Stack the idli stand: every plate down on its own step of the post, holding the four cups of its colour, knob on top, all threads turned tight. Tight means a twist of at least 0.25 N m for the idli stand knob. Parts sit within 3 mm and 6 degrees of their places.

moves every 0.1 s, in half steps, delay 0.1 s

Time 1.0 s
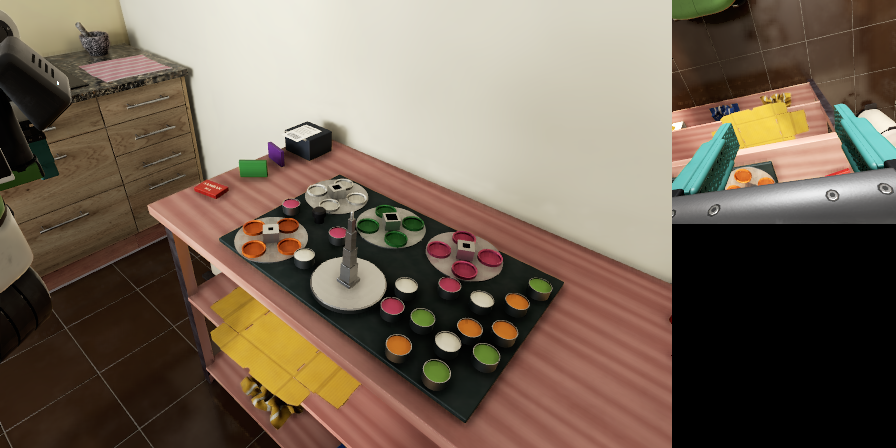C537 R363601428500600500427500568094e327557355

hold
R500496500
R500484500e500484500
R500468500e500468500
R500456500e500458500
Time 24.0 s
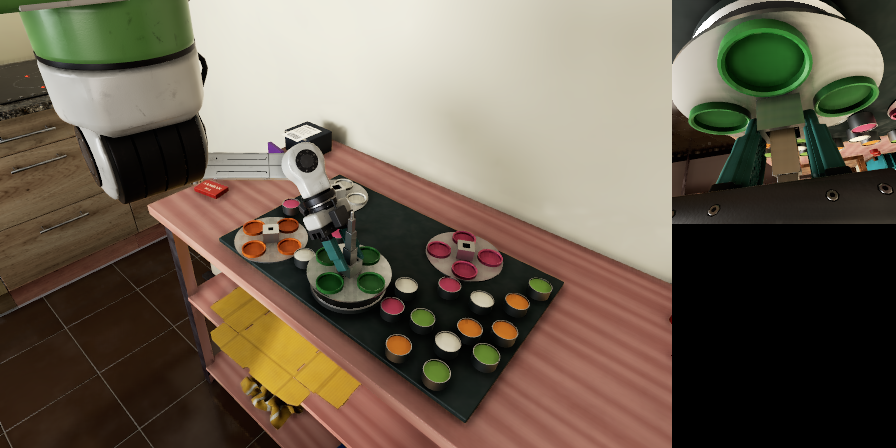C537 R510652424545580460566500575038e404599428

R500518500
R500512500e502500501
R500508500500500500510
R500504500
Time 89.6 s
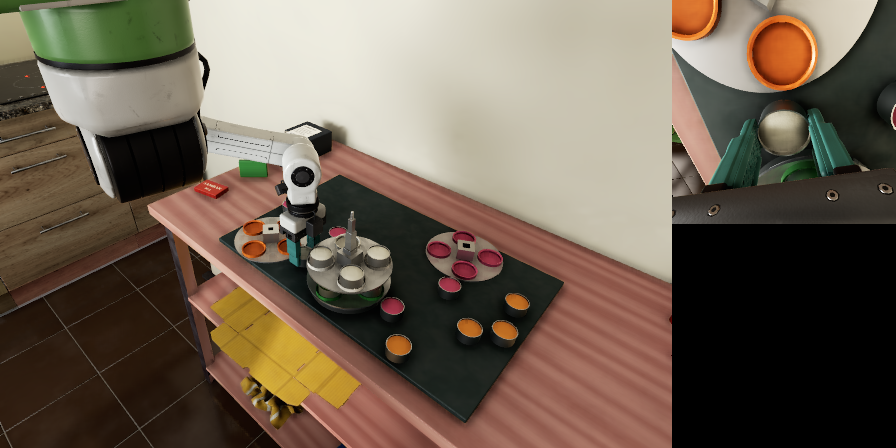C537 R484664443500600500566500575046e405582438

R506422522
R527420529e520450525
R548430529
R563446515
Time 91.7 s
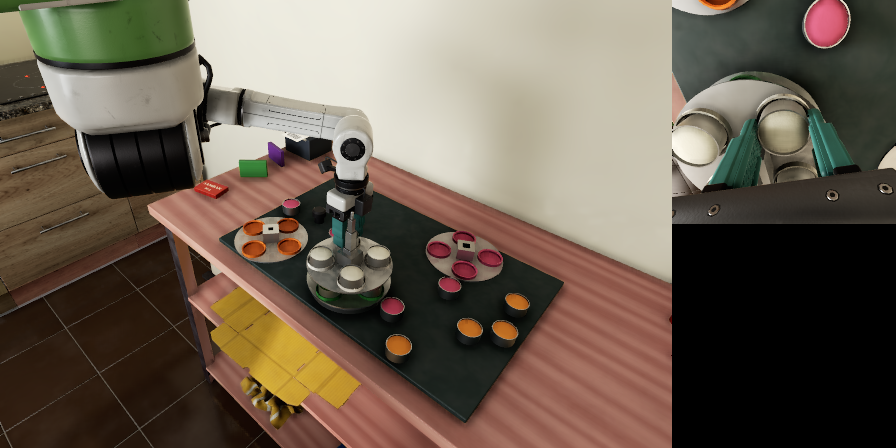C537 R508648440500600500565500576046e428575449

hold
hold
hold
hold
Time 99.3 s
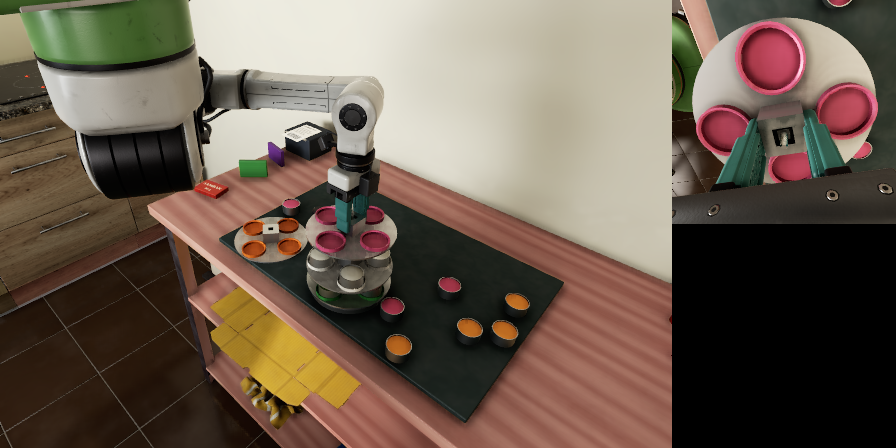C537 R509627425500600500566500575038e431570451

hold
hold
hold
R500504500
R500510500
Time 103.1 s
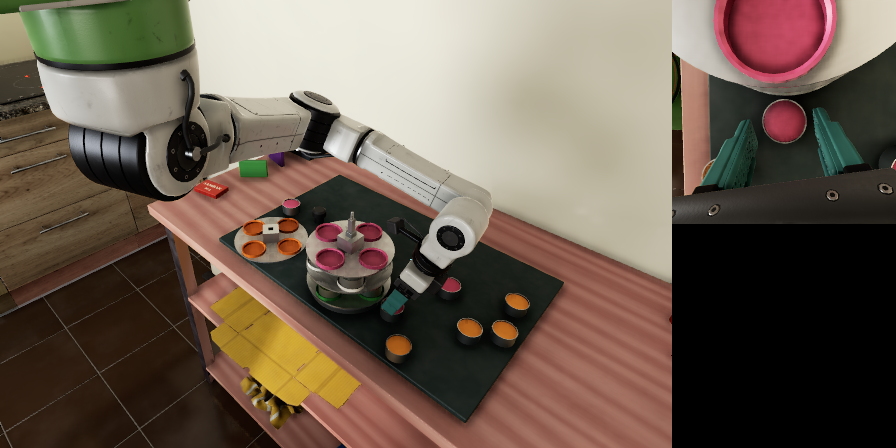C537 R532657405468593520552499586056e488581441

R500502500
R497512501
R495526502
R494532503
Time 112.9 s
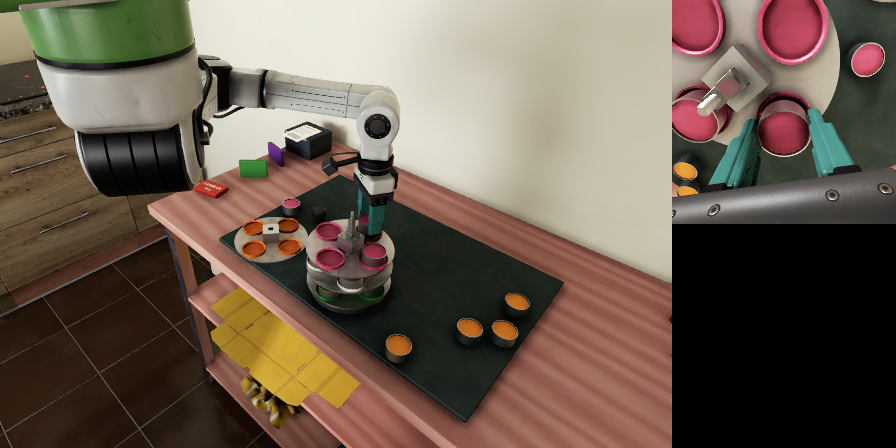C537 R519635436500600500468500595046e439568452

R500512500
R500508500500500500510
hold
hold
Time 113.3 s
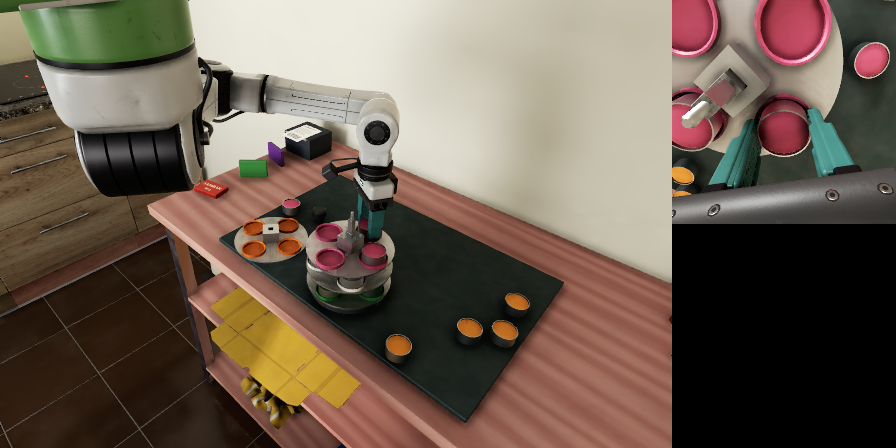C537 R519638436500600500468500595046e439570452

hold
hold
hold
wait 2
R501484503
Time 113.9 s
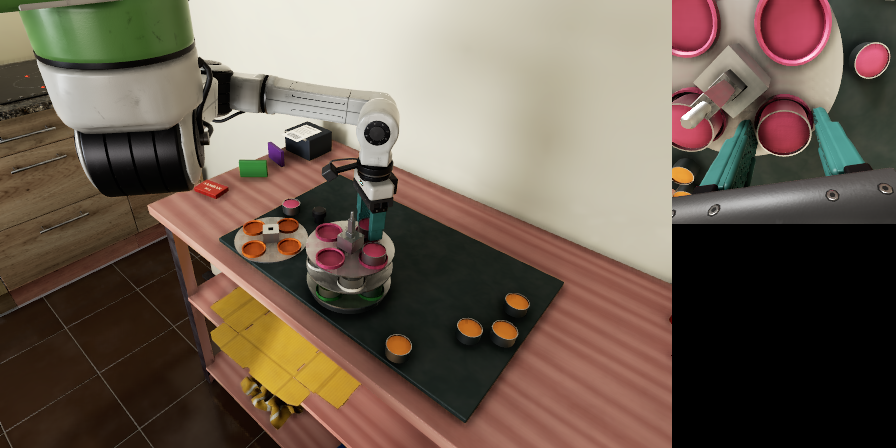C537 R519638436500600500468500595056e439570452

R502466508
R498448520500502500500
R490440534500504500500
R473462551500506500500e467484497
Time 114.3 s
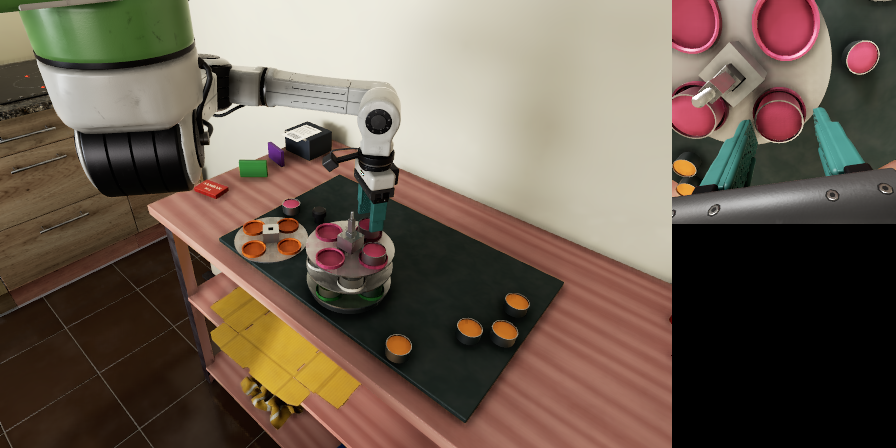C537 R519631438500600500468500595056e438567452

R459496564500508500500e452510491
R451528574500510500500e446532485
R450550575500510500500e452534484
R455572567500508500500
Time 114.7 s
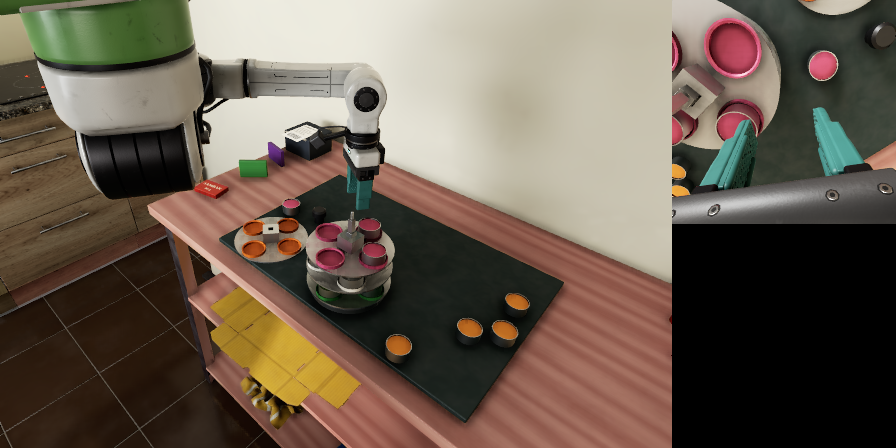C537 R513628449500600500473500596056e429568451

R464584555502508501500
R477594537502510501500
R484594523500510500500e498544487
R492574509501508498500e500530491
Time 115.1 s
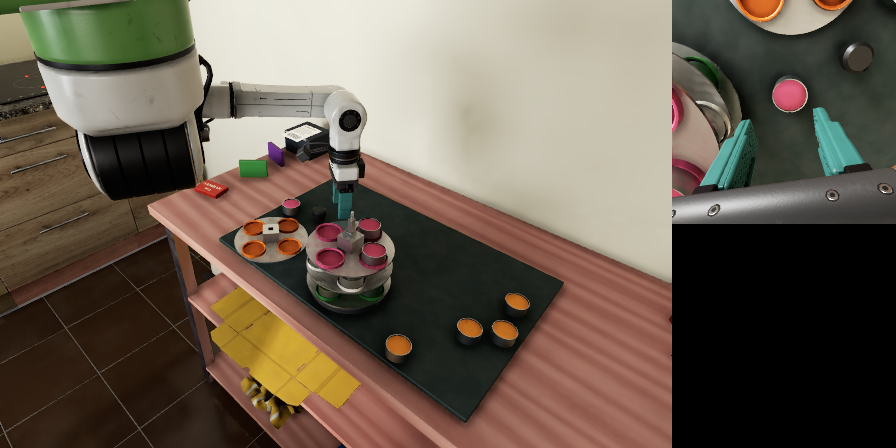C537 R504646463500600500480500598056e424577448

R498546503e503520495
R500522500502502501500
hold
hold
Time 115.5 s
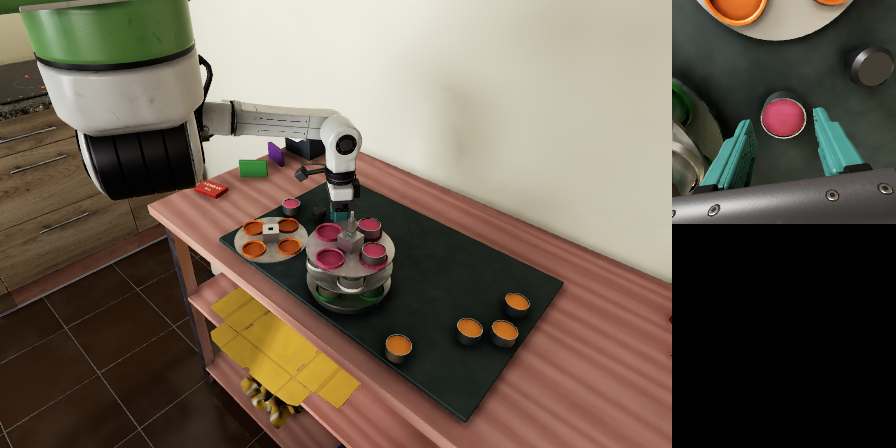C537 R503658465500600500484500599056e424582446

R500498500
R500502500
R500514500
R501526498499502497500
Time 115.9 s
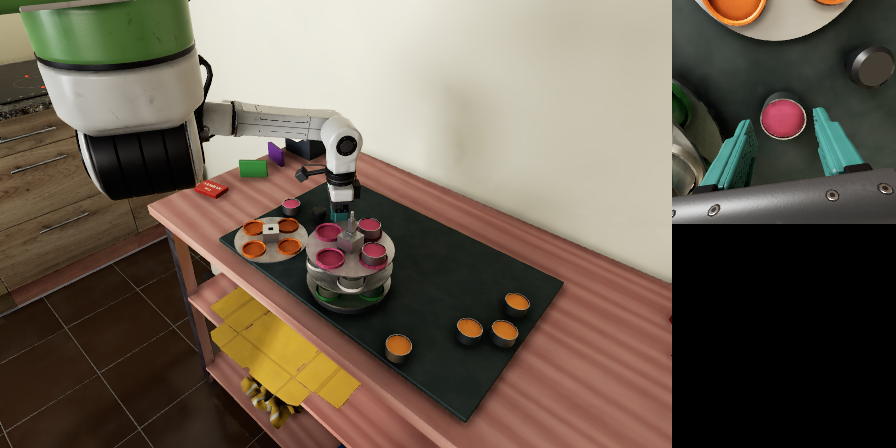C537 R503659465500600500484499599056e424582446

R503532499
R500530500500500500486
R500520500
hold
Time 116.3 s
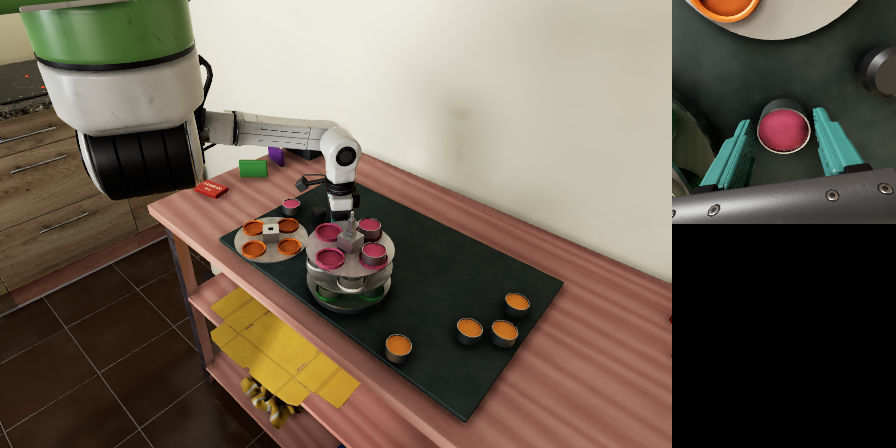C537 R503665464500600500485500599056e425586445

R500500500
hold
R500500500500500500494
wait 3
R500486500
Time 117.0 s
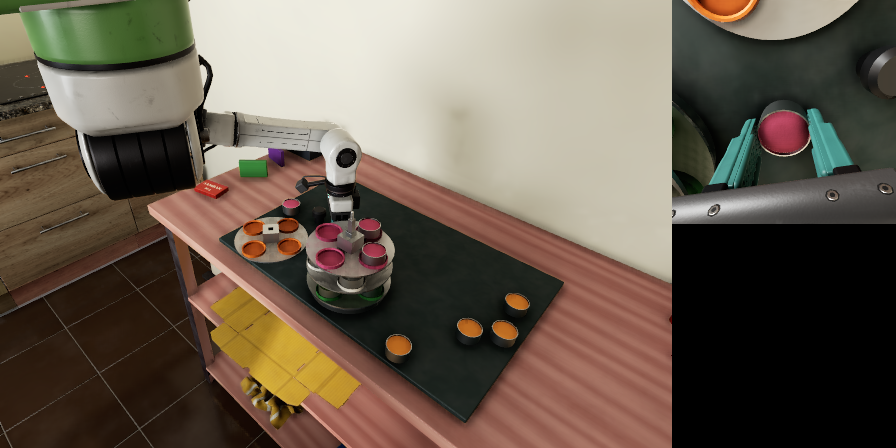C537 R503665465500600500485500599046e425586445

R500468500
R499440497500504500500
R498418492500508500500e489452512
R498404483500514500500e486442513
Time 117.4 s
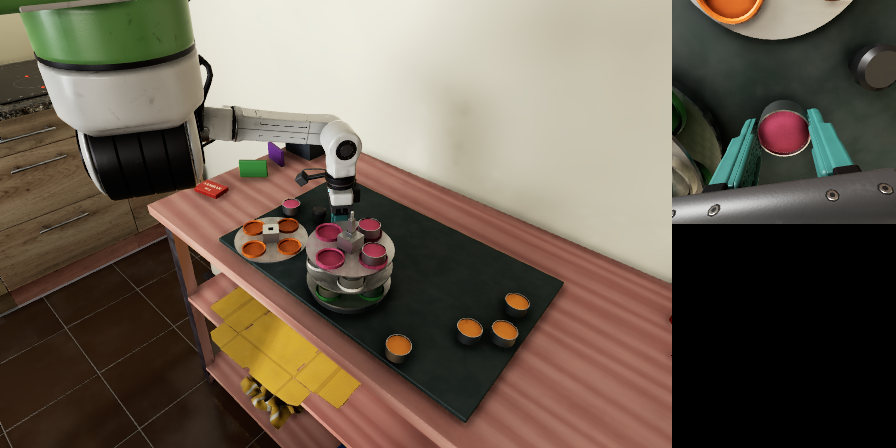C537 R503659464500600500486500599046e424583446

R497404473500518500500e485444510
R493414459499518502500
R490426448499518502500
R487444433500518500500
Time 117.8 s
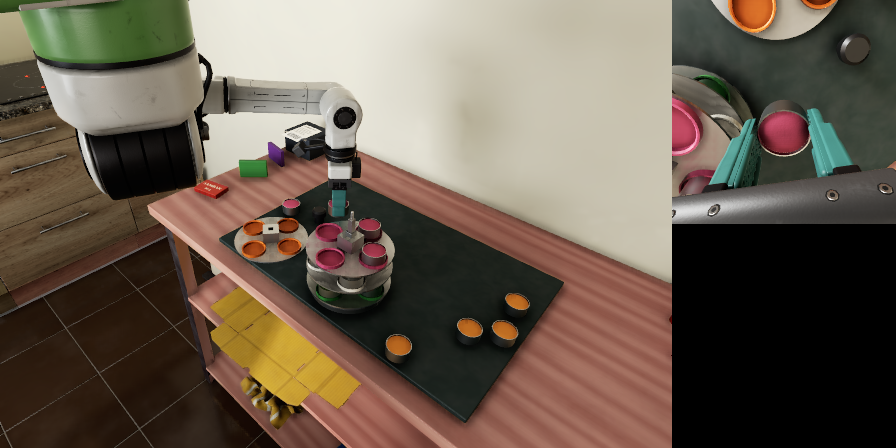C537 R502639459500600501497499600046e421571448

R485460420500518500500
R485476413497518501500e488488498
R487490417497518501500e494492499
R490506441500514500500
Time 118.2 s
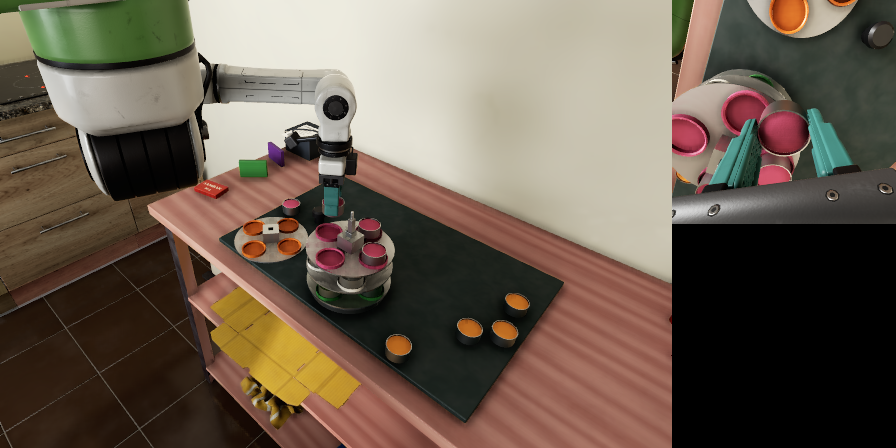C537 R500630445500600501509499600046e417567447

R495514468500510500500
R498512487
hold
hold
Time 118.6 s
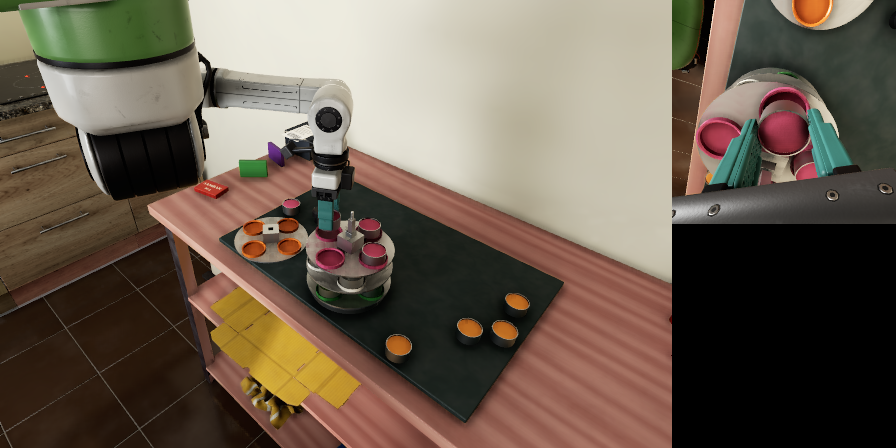C537 R498632434500600500519500598046e416568447

hold
R500510500
R502520501
R502524501
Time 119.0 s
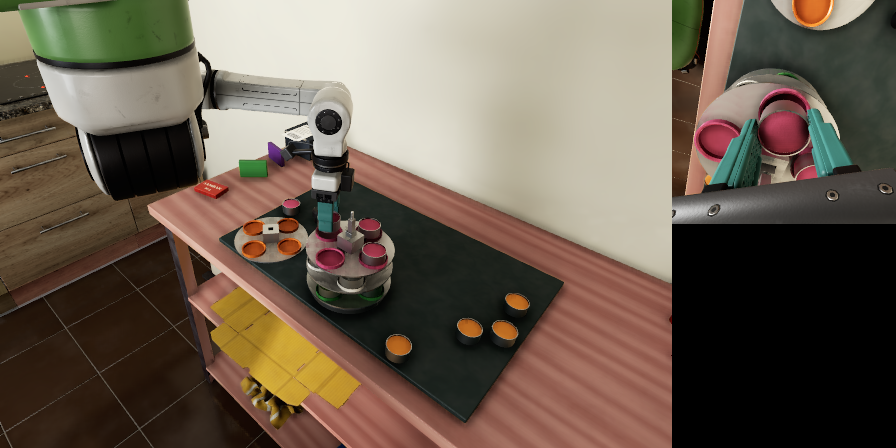C537 R498633434500600500519500598046e416569447

R500520500
R500512500
R500508500500500500510
hold
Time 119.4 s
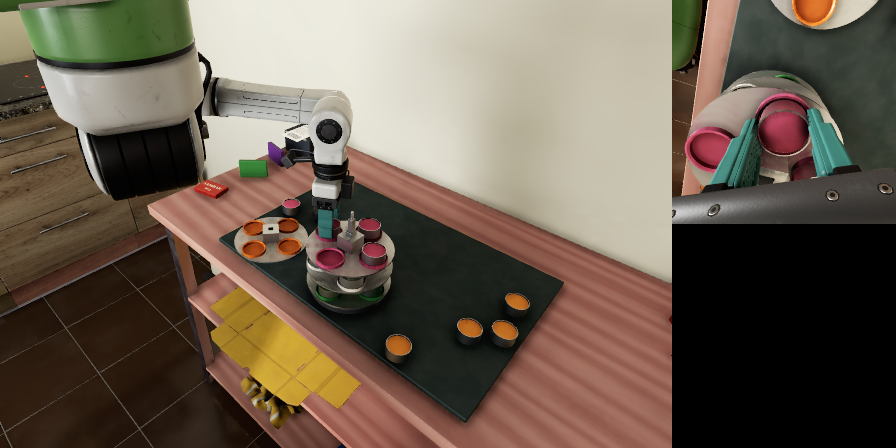C537 R498637435500600500519500598046e417571446

hold
hold
hold
hold
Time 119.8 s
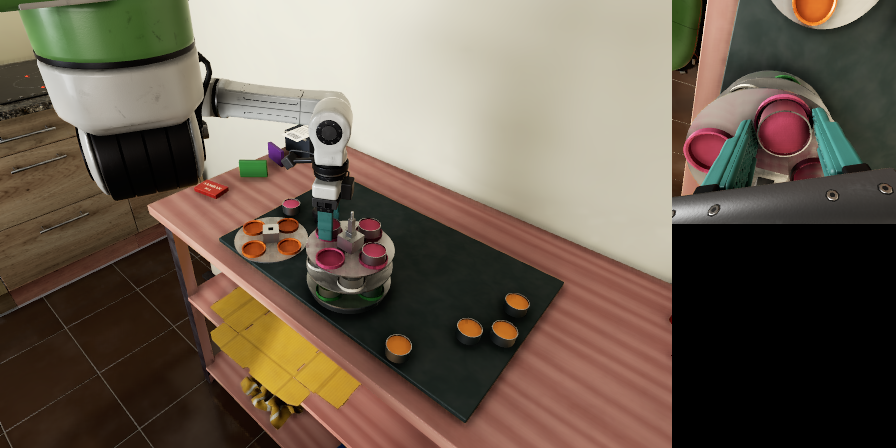C537 R498637435500600500519500598056e417572446

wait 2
R496484502
R490468510
R479462534
R467466557500498500500e460486486
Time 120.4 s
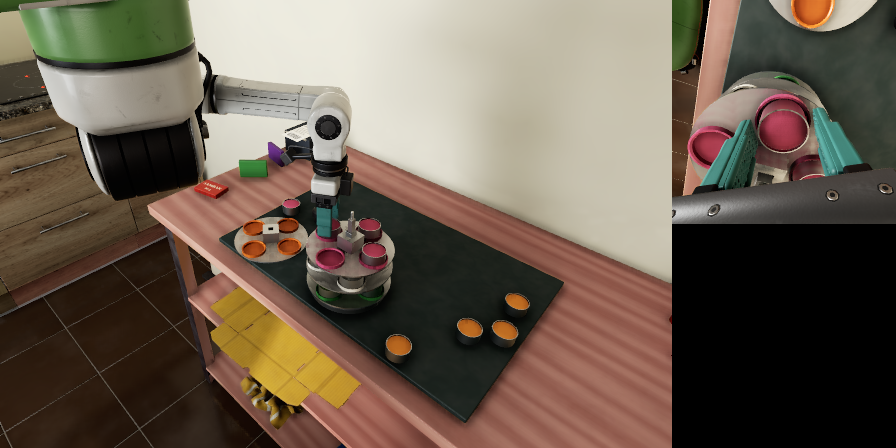C537 R497634435500600500519500598056e415570446

R459486580500494500500
R456508594500492500500e460518477
R454524601500492500500
R457534600500492500500
